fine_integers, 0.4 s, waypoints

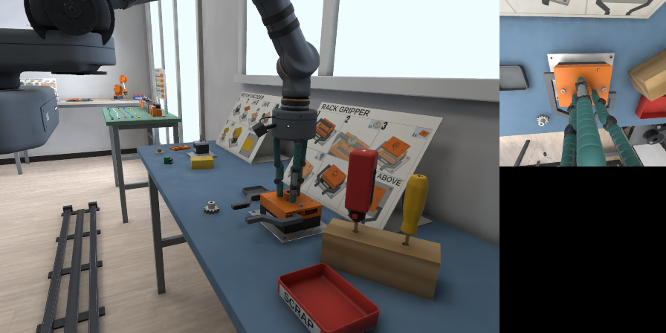R 624 -19 929, 0 0 -100, 67 -74 0, 33. Base. Camera 229 -595 1199, 43 86 -29, 90 -44 2
62418,-1934,92887,-29291,-11300,35,3300,0,0,0

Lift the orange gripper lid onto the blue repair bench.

62418,-1934,92887,-29290,-11281,10,2082,-1,20,-1
